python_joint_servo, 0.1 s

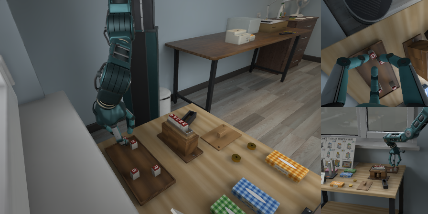R joints -9 32 48 -26 -103 -72, 478 51 60, -19 18 -97, 25 96 13, 31, tips 0 -24 152, 21 12 152, -21 12 152. Torso joints 746. Base. Camera 943 224 470, -85 -8 -53, -8 100 -2
arm.servo_j([-0.166, 0.565, 0.836, -0.446, -1.804, -1.264])
arm.gripper.move(0.031)
arm.move_thumb(0.000, -0.024, 0.152)
arm.move_index(0.021, 0.012, 0.152)
arm.move_middle(-0.021, 0.012, 0.152)
torso.move(0.746)
base.move(0.000, 0.000, 0.000)

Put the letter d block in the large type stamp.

arm.servo_j([-0.166, 0.563, 0.837, -0.446, -1.805, -1.263])
